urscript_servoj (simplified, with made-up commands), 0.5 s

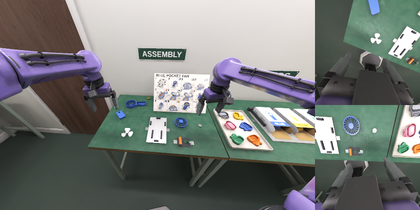R joints 151 57 40 102 -25 -110 67, 468 -324 237, 1 0 -100, 0 -100 0, 94. L joints 152 0 11 79 20 -88 37, 551 179 258, 1 0 -100, 0 -100 0, 94. Torso joints 670. Base. Camera 128 -12 597, 76 -12 -64, -15 -99 0
right: servoj([2.6397, 0.9916, 0.7033, 1.7873, -0.4409, -1.9135, 1.1708])
right: rq_move(0)
left: servoj([2.6532, 0.0035, 0.1972, 1.3728, 0.3503, -1.5340, 0.6500])
left: rq_move(0)
set_torso([0.670])
set_base([0.000, 0.000, 0.0000])

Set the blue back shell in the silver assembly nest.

right: servoj([2.6521, 1.0018, 0.6994, 1.7970, -0.4398, -1.9203, 1.1758])
left: servoj([2.6634, 0.0013, 0.1995, 1.3831, 0.3508, -1.5315, 0.6525])
set_base([0.108, -0.008, -0.1457])
